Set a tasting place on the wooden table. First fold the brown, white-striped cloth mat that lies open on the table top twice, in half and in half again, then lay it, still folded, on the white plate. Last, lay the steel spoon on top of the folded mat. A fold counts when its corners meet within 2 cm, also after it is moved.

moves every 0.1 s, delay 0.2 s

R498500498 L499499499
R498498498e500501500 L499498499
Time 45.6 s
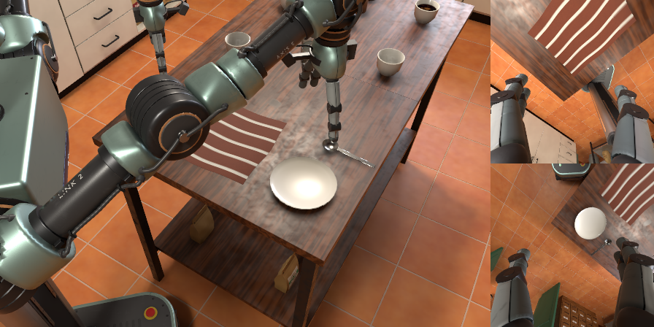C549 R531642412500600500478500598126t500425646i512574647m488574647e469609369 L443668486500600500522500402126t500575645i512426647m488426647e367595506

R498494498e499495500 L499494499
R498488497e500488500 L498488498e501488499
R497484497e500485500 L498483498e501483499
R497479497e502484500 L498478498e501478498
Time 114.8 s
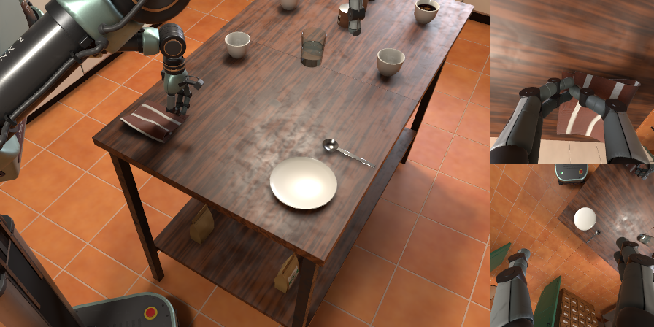C549 R531588412500600500478500598126t500425646i512574647m488574647e469555369 L446728502497600493461492408000t500505640i512495643m488494643e371655486

L497496497501498500500
Lm500499500
hold
L498499498t500505500i500495500m500496500
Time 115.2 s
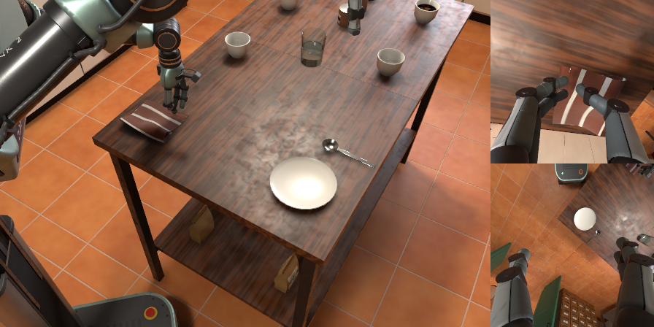C549 R531588412500600500478500598126t500425646i512574647m488574647e468554369 L444722500498600494467494406011t500514646i512486646m488486647e368652489

L490498496503501499500t500513500i500487500m500487500
L481497493505502497500t500521500i500479500m500479500
L476496492507503497500
L475496491507503497500
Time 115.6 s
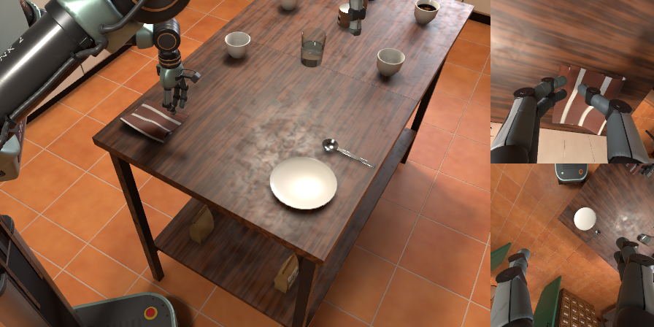C549 R532588412500600500478500598126t500425646i512574647m488574647e469555369 L443722500498600496466495406020t500519646i512482647m488483647e366652489

L476496491507503497500
L476497491507504497500
L477497491506504497500
L477497491506503497500
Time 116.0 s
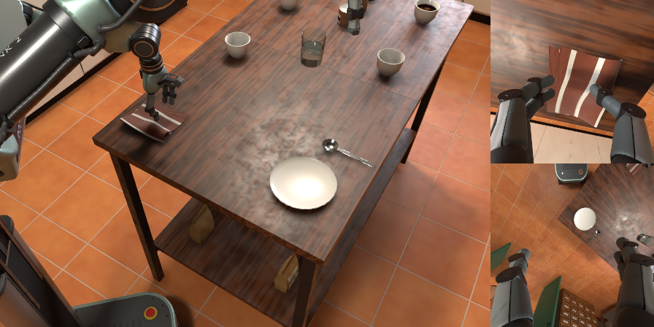C549 R531588412500600500478500598126t500425646i512574647m488574647e469554369 L432721497503600507462507408054t500536646i512465647m488465647e351644491

L476496492507503497500
L476496491507503497500
L476496491507503497500
L476497491506503497500
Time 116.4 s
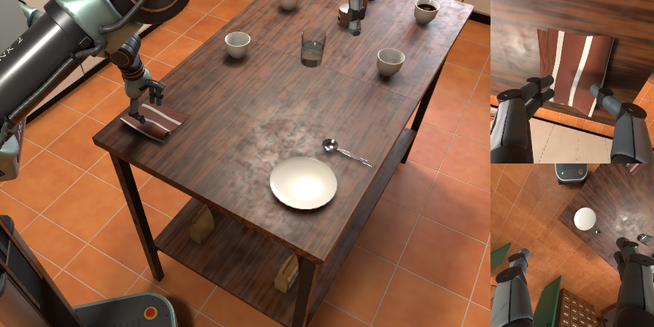C549 R531588412500600500478500598126t500425646i512574647m488574647e469555369 L424720494507599515458517411055t500537646i512465647m488465647e344639492

L478497492506503497500
L482497493505502497500
L488498495
L495499498501501500500
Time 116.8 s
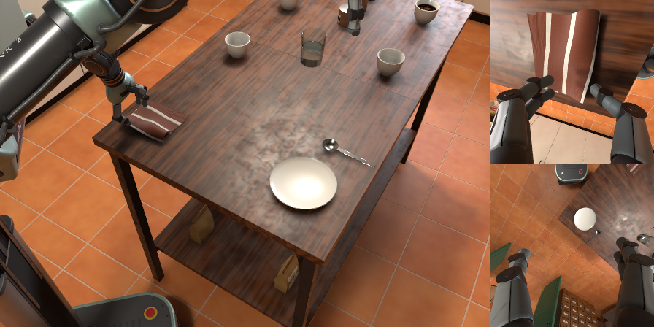C549 R531588411500600500478500598126t500425646i512574647m488574647e469555369 L415719491513596523455526415055t500537646i512464647m488465647e335632491

hold
L500499499
L500500499
L499506499
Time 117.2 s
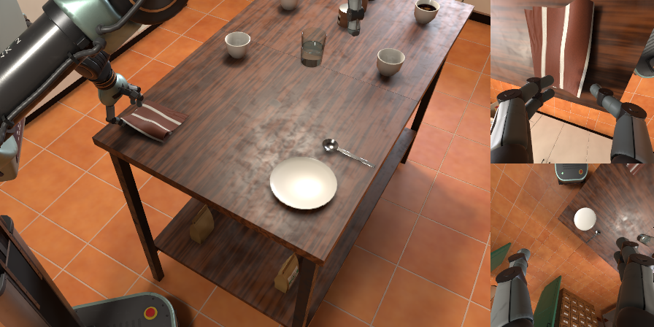C549 R531588411500600500478500598126t500425646i512574647m488574647e469555369 L412719491514596526454529416055t500537646i512464647m488465647e333630490

L499513500
L500516500
L500516500501500499500
L500515500
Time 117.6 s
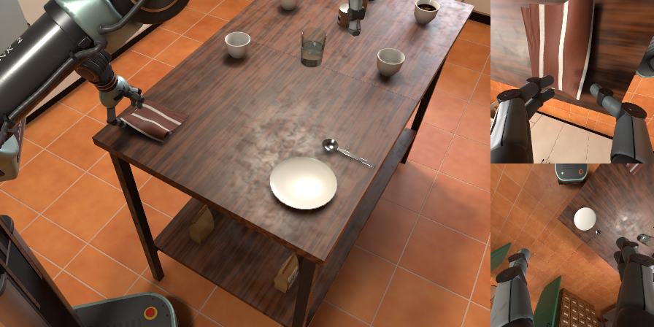C549 R531588412500600500478500598126t500425646i512574647m488574647e469555369 L412721491514596525454529416055t500537646i512464647m488465647e332633486

L500513500
L500507500
hold
hold
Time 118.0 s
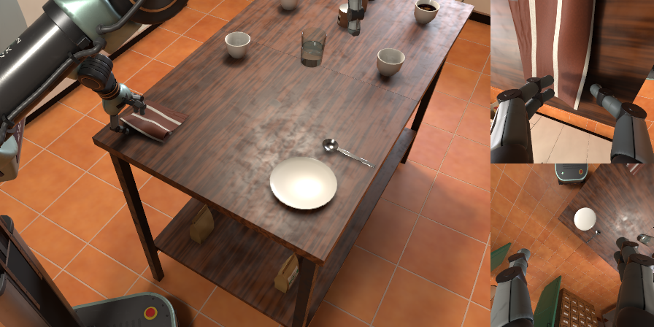C549 R531588411500600500478500598126t500425646i512574647m488574647e469555369 L413728491514595526454530416055t500537646i512464647m488465647e332639479

L499500499500499501500t500495500i500505500m500505500
R498499498 L499501499499499501500
Lt500495500i500505500m500505500
L500501500499500500500t500495500i500505500m500505500
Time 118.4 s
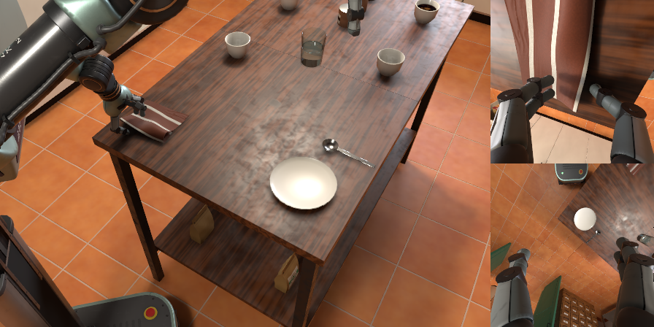C549 R531588411500600500478500598126t500425646i512574647m488574647e469555369 L412729491513596526455529416051t500535646i512466647m488466647e332639479

L501501501499500501500t500495500i500505500m500505500
L501501502499500501500t500495500i500505500m500506500
L501501502499500501500t500495500i500505500m500506500
L500501502498500501500t500495500i500505500m500505500
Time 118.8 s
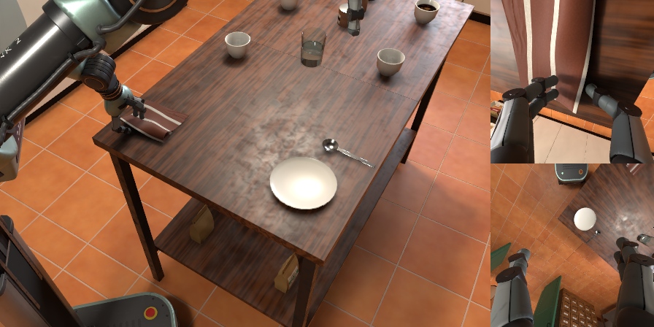C549 R531588411500600500478500598126t500425646i512574647m488574647e469555369 L413729492512596524455527415039t500529645i512472647m488472647e333640480

L500501501t500495500i500505500m500506500
L500501501499500500500t500495500i500505500m500506500
L500501499499500500500t500496500i500505500m500506500
L500501499499501501500t500496500i500505500m500506500
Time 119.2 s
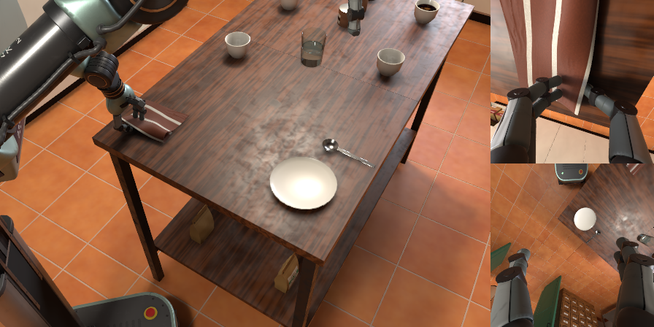C549 R531588411500600500478500598126t500425646i512574647m488574647e469555369 L413730492511597521454524414028t500523645i512477647m488478647e334639482

L499500498499500501500t500496501i500505500m500506500
L498500497499500501500t500496501i500505500m500506500
L498501496499500500500t500496501i500505500m500506500
L497501496499500500500t500495500i500505500m500506500
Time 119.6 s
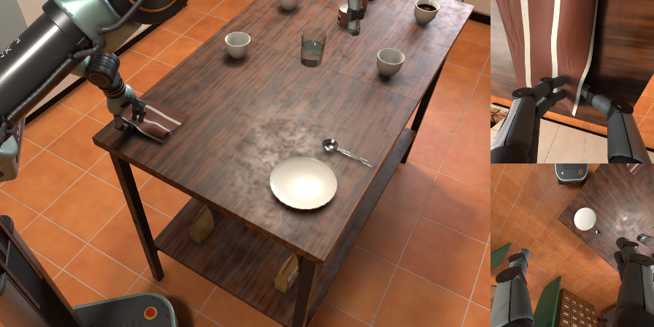C549 R531588411500600500478500598126t500425646i512574647m488574647e469555369 L413730492510598519454522414015t500517646i512484647m488486647e335639482

L497501496499500500500t500495500i500506500m500506500
L497501496t500495500i500506499m500507499
L497501496t500494500i500504499m500503499
L497502496t500495498i500506498m500507497
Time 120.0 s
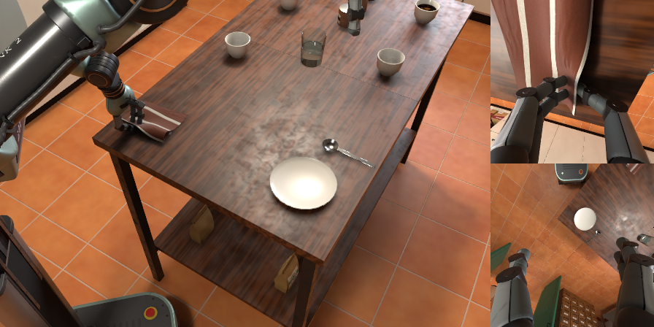C549 R531588411500600500478500598126t500425646i512574647m488574647e469555369 L413730491510598518453521414009t500513646i512485648m488488648e335639482

Lt500489495i500511496m500512495
L498501498t500484492i500517494m500518493
L499497499502500501500t500484492i500517494m500518493
L500492501505500501500i500516494
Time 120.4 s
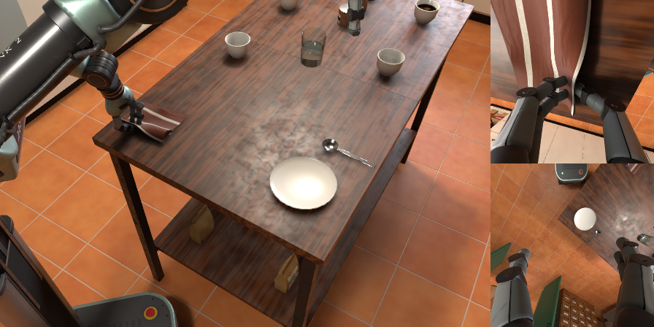C549 R531588411500600500478500598126t500425646i512574647m488574647e469555369 L412731490510598518454521414005t500510645i512486647m488489648e334639482

L501488502507500500500
L502486502508500499500
L502485502508500500500
L502485503508500500500
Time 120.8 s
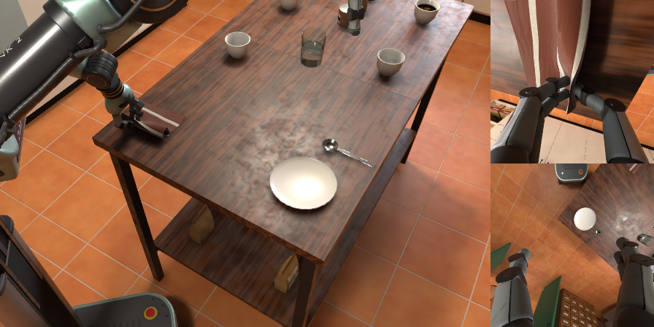C549 R531588412500600500478500598126t500425646i512574647m488574647e469555369 L413727492510596525453527416002t500509645i512490647m488490648e334640480

L503484504509500500500
L503484504510500500500
L504483505511501501500
L506482506511501502500
